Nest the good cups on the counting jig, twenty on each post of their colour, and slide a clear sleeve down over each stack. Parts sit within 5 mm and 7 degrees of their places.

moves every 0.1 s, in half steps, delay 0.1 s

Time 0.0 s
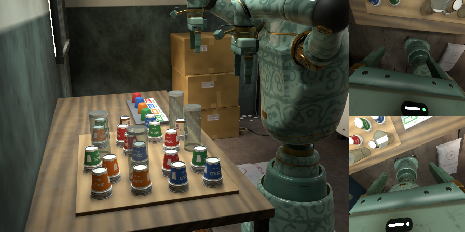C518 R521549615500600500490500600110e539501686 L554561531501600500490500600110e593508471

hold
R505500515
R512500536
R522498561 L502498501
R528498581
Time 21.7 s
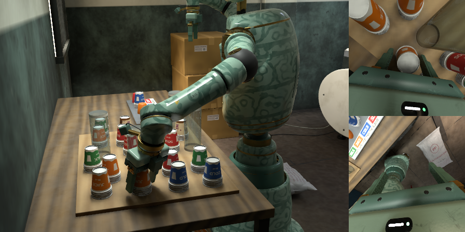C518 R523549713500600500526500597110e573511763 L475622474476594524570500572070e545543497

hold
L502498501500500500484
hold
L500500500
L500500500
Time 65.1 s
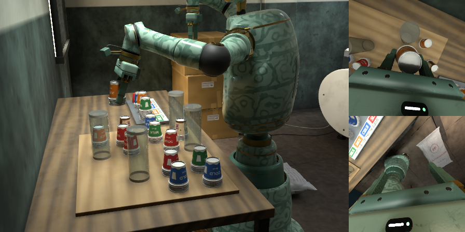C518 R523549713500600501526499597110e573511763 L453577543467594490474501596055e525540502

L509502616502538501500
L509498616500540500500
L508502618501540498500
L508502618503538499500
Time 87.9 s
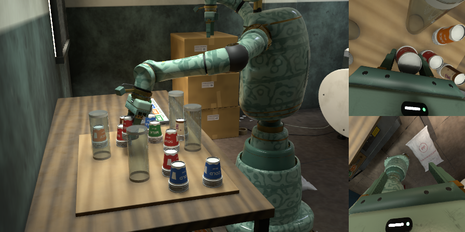C518 R548549754500600501526499597110e599511804 L460603540468594486458500591055e549544544

L493418577500512500500
L492432594500514500500e479496509
L491452607501516498500e471498514
L491468613501518498500
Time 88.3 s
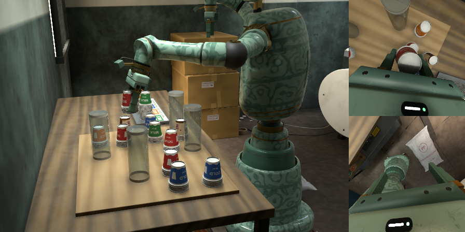C518 R548549754500600501526499597110e598511804 L459586557467594488467500595055e545543546

L489482617500520500500
L491492617502520501500
L493498618503518499500
L493500618501518498500
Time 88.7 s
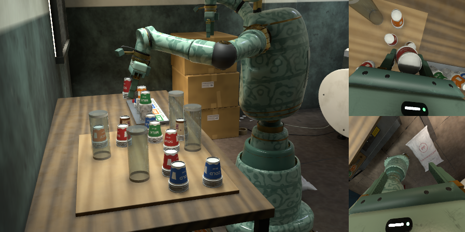C518 R548549754500600501526499597110e598511804 L457583582466594493481500598055e536545552

L490500619500520500500
L491498617502520501500
L494500616502520501500
L494500616500518500500
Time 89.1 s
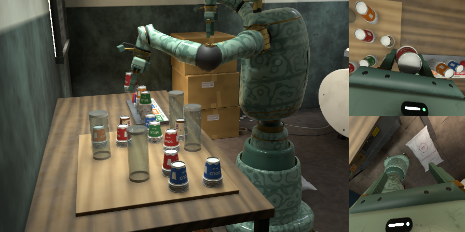C518 R548549754500600501526499597110e598511804 L455583607466594498495500600055e524547562

L491500617500518500500
L491500617500520500500
L494500616500520500500
L494498616502518501500
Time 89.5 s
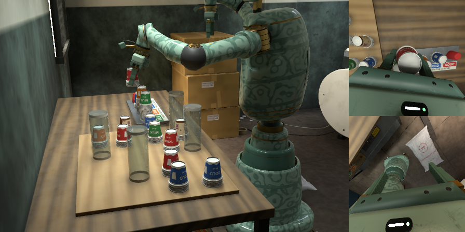C518 R548549754500600501526499597110e598511804 L453584633466594503510501600055e513549577

L494500616502518501500
L494502616502520501500
L494504616500520500500
L495508614500518500500
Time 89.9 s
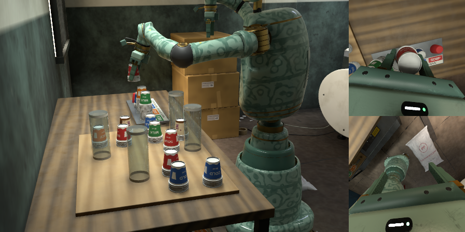C518 R548549754500600501526499597110e598511804 L452584658467594508523500597055e505549596

L495518613501518503500
L494528610501518503500
L495544597502516501500
L495558580502514501500
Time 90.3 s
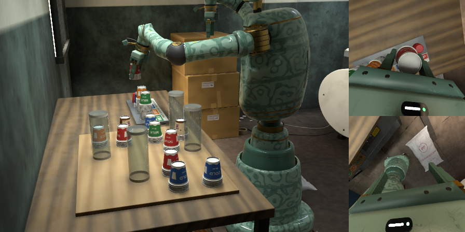C518 R548549754500600501526499597110e598511804 L450589682469594512536500593055e503552616

L496564552501510503500
L498560525
L500540506
L500520500
